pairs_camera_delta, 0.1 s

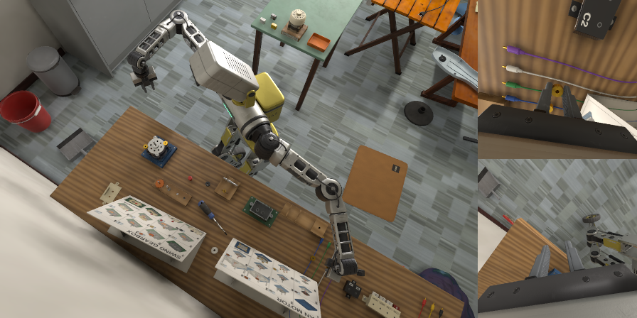R -452 -355 1457, -3 37 93, 91 -38 18, 30. L 399 478 1274, -3 37 93, -48 81 -34, 21. Base. Camera 1394, 3 -37 -93

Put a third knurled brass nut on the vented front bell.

R: position x=+0 y=+0 z=+0 | L: position x=-22 y=-30 z=-34 rotation rx=+0.1 ry=-1.5 rz=-3.8 grip=-21 | base forward=+0 left=+0 turn_left=+0.0
